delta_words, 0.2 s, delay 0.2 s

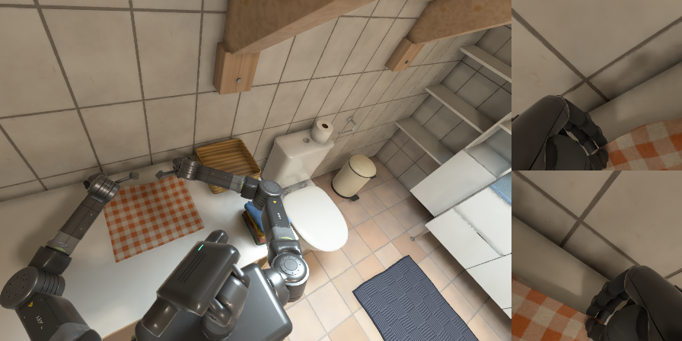R -128 948 681, -1 100 7, -41 -7 91, 0, tips 16 44 122, 21 58 124, 5 58 124, -13 54 122, -28 56 109. L -379 941 552, -5 100 6, 64 8 -77, 0, tips 16 -42 122, 20 -57 125, 4 -57 125, -12 -53 122, -28 -54 109. Base. Camera 994, 18 76 62, 97 -23 0

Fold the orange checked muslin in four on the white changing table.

R right 8 up 25 near 13 tipaway 3 ccw 1 tipleft 2t500506498i500496498m500498500r500499500l500500500 L right 10 up 31 near 17 tipaway 3 cw 3 tipleft 2t500494498i500506498m500502499r500499500l500499500
